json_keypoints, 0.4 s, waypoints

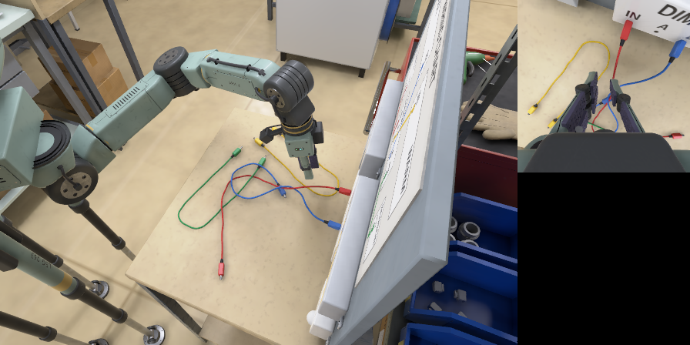R 778 -126 98, 21 -8 -97, -36 -93 0, 20. Base. Camera 569 -545 716, 12 58 -81, 96 -26 -4
{"arm": {"points": [752.7, -116.7, 215.5, 785.1, -107.3, 98.6, 770.4, -144.8, 98.4]}, "base": [0.0, 0.0, 0.000]}

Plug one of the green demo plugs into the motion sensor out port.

{"arm": {"points": [679.8, -47.6, 195.4, 704.8, -24.4, 78.6, 708.7, -64.5, 78.4]}, "base": [0.2, -0.2, -0.001]}
